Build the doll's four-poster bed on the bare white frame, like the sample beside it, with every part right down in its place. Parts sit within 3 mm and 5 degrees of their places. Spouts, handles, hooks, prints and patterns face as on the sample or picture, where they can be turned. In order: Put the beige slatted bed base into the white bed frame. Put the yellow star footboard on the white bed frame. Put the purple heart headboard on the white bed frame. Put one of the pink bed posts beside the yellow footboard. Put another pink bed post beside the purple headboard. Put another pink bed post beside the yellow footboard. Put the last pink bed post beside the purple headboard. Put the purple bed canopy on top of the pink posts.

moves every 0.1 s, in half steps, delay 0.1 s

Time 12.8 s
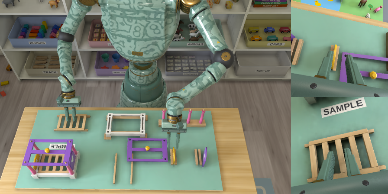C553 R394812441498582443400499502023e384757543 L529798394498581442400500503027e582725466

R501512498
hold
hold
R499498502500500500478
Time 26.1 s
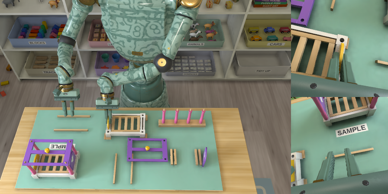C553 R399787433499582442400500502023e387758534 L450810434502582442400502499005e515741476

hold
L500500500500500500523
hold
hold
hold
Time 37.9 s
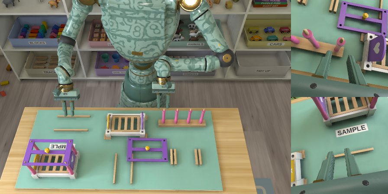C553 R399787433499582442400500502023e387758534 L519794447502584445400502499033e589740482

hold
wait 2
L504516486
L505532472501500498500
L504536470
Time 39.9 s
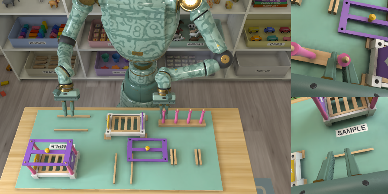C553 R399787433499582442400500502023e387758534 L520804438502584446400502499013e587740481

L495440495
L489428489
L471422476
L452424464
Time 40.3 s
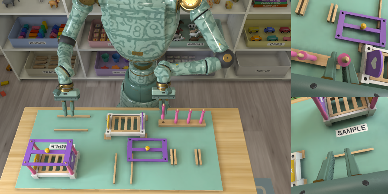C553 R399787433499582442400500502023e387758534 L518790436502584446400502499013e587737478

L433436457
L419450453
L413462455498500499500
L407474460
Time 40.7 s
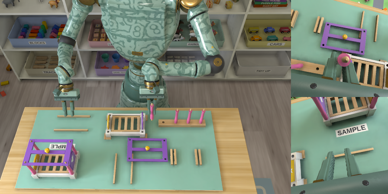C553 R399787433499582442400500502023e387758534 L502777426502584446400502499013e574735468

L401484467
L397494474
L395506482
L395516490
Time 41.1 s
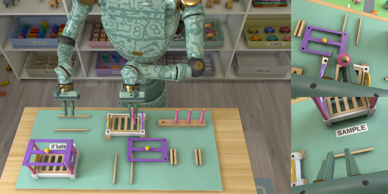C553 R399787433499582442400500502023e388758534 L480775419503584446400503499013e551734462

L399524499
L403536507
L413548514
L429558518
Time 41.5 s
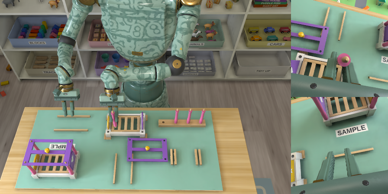C553 R399787433499582442400500502023e388758534 L458782419503584446400503499013e528733464

L453556514
L476546510499502502500
L493528504
hold
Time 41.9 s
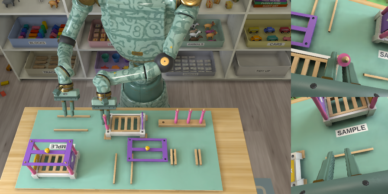C553 R399787433499582442400500502023e388758534 L449792422502584446400502499013e516734470

hold
hold
L502502501
L502506501
L501510498
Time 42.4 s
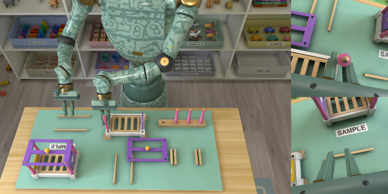C553 R399787433499582442400500502023e387758534 L449793421502584446400502499013e516734470

L500510500
L500510500
L500510500
L500510500
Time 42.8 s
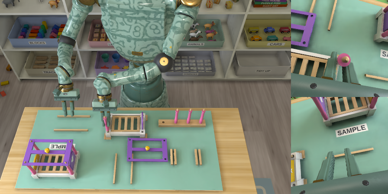C553 R399787433499582442400500502023e387758534 L449796421502584446400502499013e516734471

L502510501
L501510502
L500512500
L500512500
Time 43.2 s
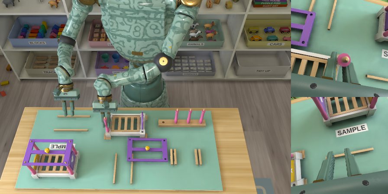C553 R399787433499582442400500502023e387758534 L449798421502584446400502499013e515735471

L500512500
L500514500501500502500
L500514500
L500512500
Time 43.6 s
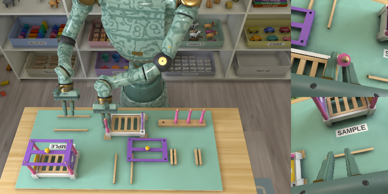C553 R399787433499582442400500502023e387758534 L450800421502584446400501499013e515735472

L500518500
L500522500
L501528498
L501532498
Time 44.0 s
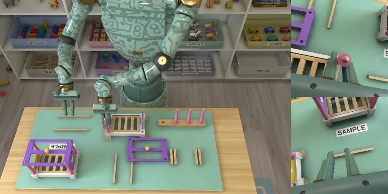C553 R399786433499581442400500502023e388757534 L449800421502584445400502499013e514735472

L501536498
L501540498
L500502500504500501500
hold
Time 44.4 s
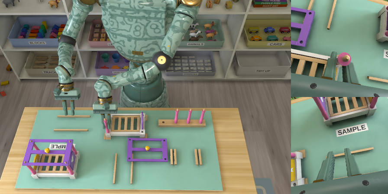C553 R399786433499581442400500502023e388758534 L449801421502583444400502499013e514736472

hold
hold
hold
hold
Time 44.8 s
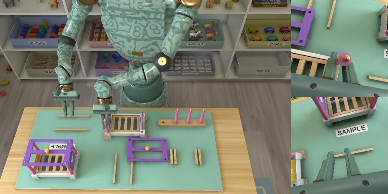C553 R399787433499582442400500502023e387758534 L449801421502584446400501499013e514736472

hold
L499500502500500500520
L501500502
hold
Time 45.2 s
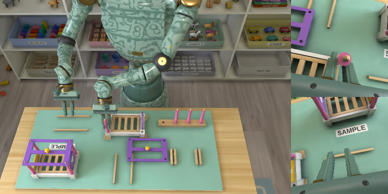C553 R399787433499582442400500502023e387758534 L449801421502584446400502499013e514735472

hold
L501496504
L500486515
L501474527
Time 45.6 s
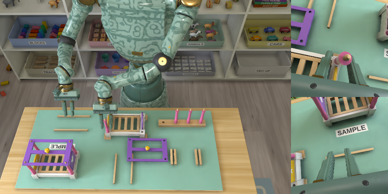C553 R399787433499582442400500502023e387758534 L449800421502584446400502499033e514736472

L505464536
L512460541500498500500
L533462544
L560466545
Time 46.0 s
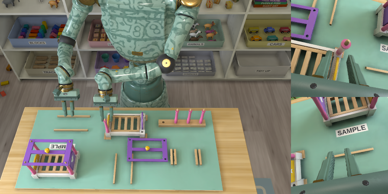C553 R399787433499582442400500502023e387758534 L450793429502584446400501499033e519738472

L582472541
L594480536e591524500
L597488531502498501500
L598492527
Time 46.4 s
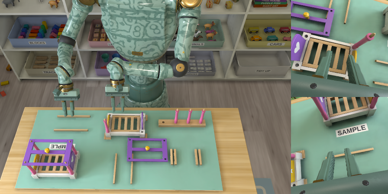C553 R399787433499582442400500502023e387757534 L466787438501584446400501499033e537744471

L599498523
L602500520501500498500
L603502518
L601504517
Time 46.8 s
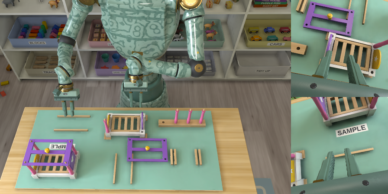C553 R399787433499582442400500502023e388757534 L488785443501584446400501499033e558746473

L602508515
L602510513
L601514511
L597516508
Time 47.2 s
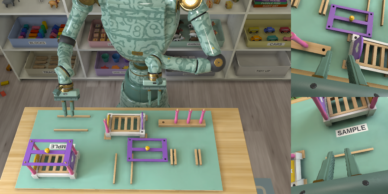C553 R399787433499582442400500502023e387757534 L510786447501584446400501499033e581742479

L594522505
L585528500
L560530494
L534528491
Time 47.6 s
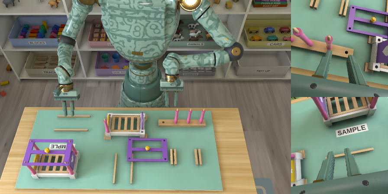C553 R399787433499582442400500502023e388757534 L533792448502584446400501499033e602731488

L517516492
L505504497
hold
hold
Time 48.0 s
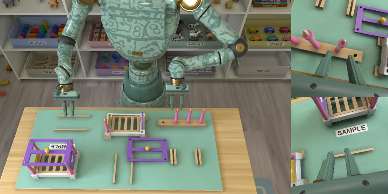C553 R399787433499582442400500502023e388757534 L536794446502584446400501499033e603730489

L501516490501502498500
L502532478
L502534471
L501530473
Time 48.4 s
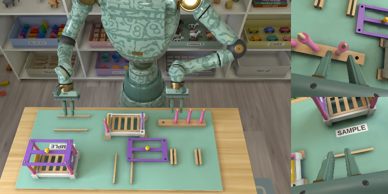C553 R399787433499582442400500502023e388757534 L536799443502584446400502500033e602731488

L502524478
L501518482
hold
L501502498
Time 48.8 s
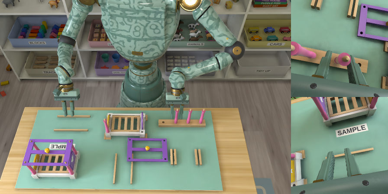C553 R399787433499582442400500502023e388757534 L537804438502584446400502500033e600732487

L500500500499500498467
hold
L500498500500500500500
hold
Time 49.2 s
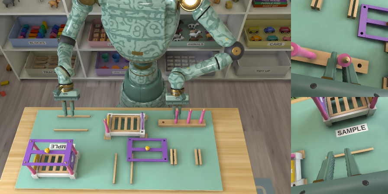C553 R399787433499582442400500502023e388757534 L537804438503584446400503500013e599733487

hold
hold
L500482500
L499464498
L486458484
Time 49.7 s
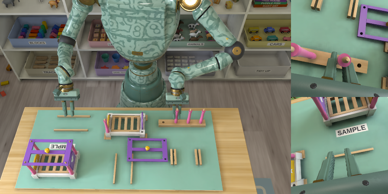C553 R399787433499582442400500502023e388757534 L537803438502584446400503500012e600732487

L472458465
L454464448
L438472438
L425478440
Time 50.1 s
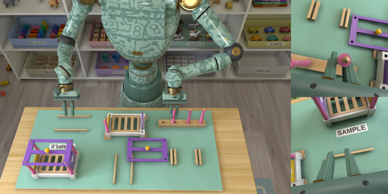C553 R399787433499582442400500502023e388757534 L530794431502584446400503500012e595731481

L419482449
L411484461499500502500
L407490475
L408498494e419512472
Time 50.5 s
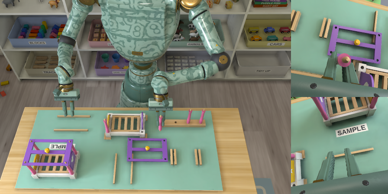C553 R399787433499582442400500502023e388757534 L510790418502585447400502500012e573736469

L417506508
L438512514
L464518517
L484512512499502502500
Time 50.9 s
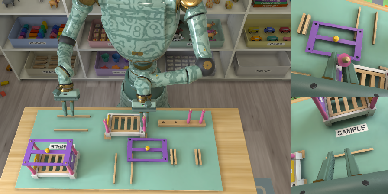C553 R399787433499582442400500502023e388757534 L495792419502585447400502499012e562738467

hold
hold
hold
L500500500
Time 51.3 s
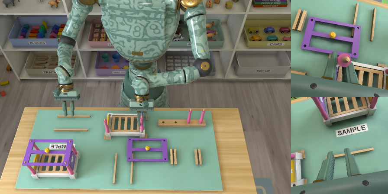C553 R399787433499582442400500502023e388757534 L493794420501585447400501500012e561739467

L499504502
L501508502
L501510502
L499510502
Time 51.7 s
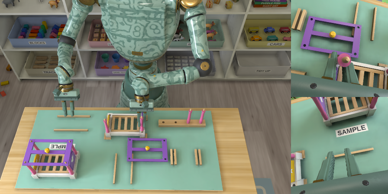C553 R399787433499582442400500502023e387757534 L493795421501584446400501500012e561739467

L499510502
L499510502
L499510502
L500510500
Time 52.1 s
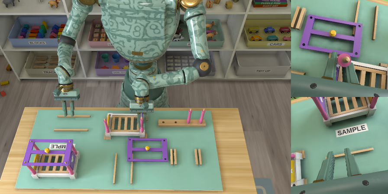C553 R399787433499582442400500502023e387757534 L493797421501584446400501500012e560740468

L500512500
R500500500 L500514500
L500514500
L500512500
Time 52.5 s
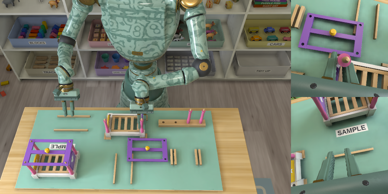C553 R399787433499582442400500502023e388757534 L493799421501584446400502500012e560740468

L500512500
L500514500
L500520500
L501524498
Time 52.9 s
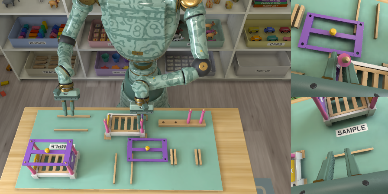C553 R399786433499582442400500502023e388757534 L493800421501584446400502500012e560741469

L501530498
L501534498
L501538498
L499502496502500501500
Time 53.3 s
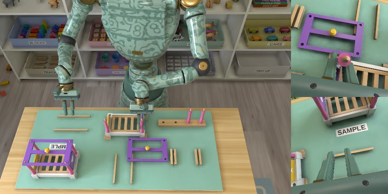C553 R399786433499581442400500502023e388757534 L493800421501583445400502500013e559741469

L500502500
hold
hold
hold
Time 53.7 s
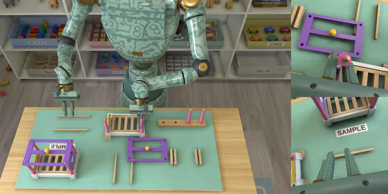C553 R399787433499582442400500502023e387758534 L493800420501584446400502500012e560741469

hold
hold
hold
L500500500500500500500
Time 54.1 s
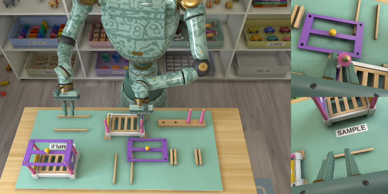C553 R399787433499582442400500502023e387757534 L493800420501584446400502500012e560741469

hold
hold
hold
L500500500500500500521
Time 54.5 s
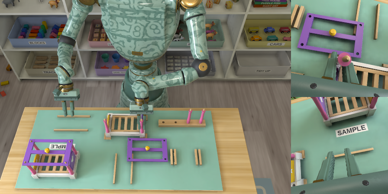C553 R399787433499582442400500502023e387757534 L493800420501584445400502500012e559741469

hold
hold
hold
L501494504
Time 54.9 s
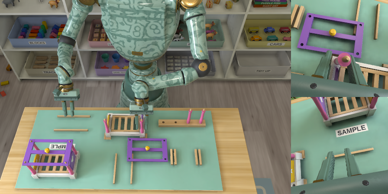C553 R399787433499582442400500502023e387757534 L493800420502584446400502500033e559741469

L501484519501500502500
L503472534
L507464541
L518462546
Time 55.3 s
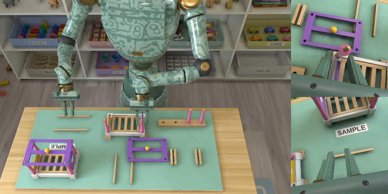C553 R399787433499582442400500502023e387757534 L493796425500584446400501501033e562741469

L547466548
L574472547500498500500
L592482544
L599492539
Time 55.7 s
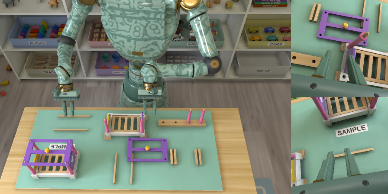C553 R399787433499582442400500502023e387757534 L505789436500584446400501500033e573741473

L604498537
L605502533
L604508528
L603510524
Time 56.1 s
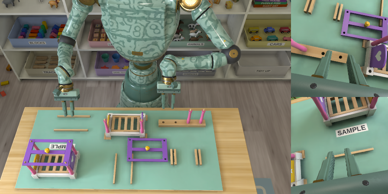C553 R399787433499582442400500502023e387757534 L528788443501584446400501500033e595734482

L601516519
L589522514
L565526503502500501500
L540526496
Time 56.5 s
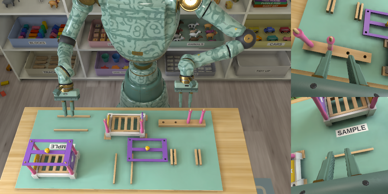C553 R399787433499582442400500502023e387757534 L548792447501584446400501500033e611721494

L519516497
R500500500
hold
hold
hold
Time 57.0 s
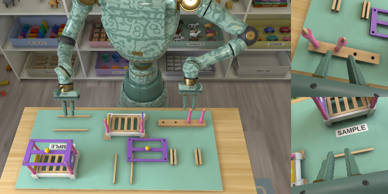C553 R399787433499582442400500502023e388757534 L552795447501584446400501500033e614719497

L501500498
L502512486499500498500
L505526474499500496500
L504532470
L502530469501500498500
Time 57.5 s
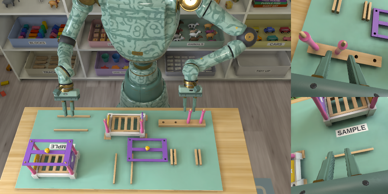C553 R399787433499582442400500502023e388757534 L553798444502584446400502500033e612721495

L500524477
L500516484
L500508492
L501502498
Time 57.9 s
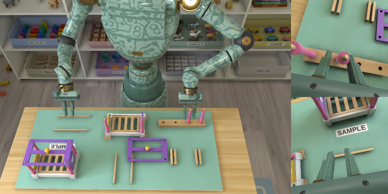C553 R399787433499582442400500502023e388757534 L553803438503584446400503500033e609724493

hold
L500500500498500499467
hold
L500498500500500500500
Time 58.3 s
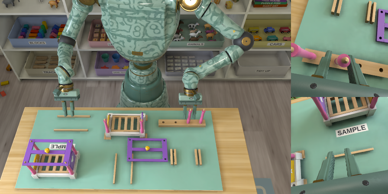C553 R399787433499582442400500502023e388757534 L553804438503584445400503500033e609724493

L499498502
hold
hold
hold
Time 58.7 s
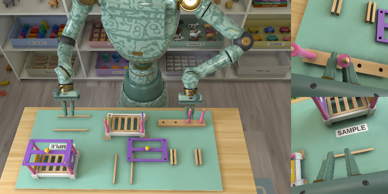C553 R399787433499582442400500502023e388757534 L553804438503584446400503500013e609724493

hold
L500482500
L498462501
L485448510
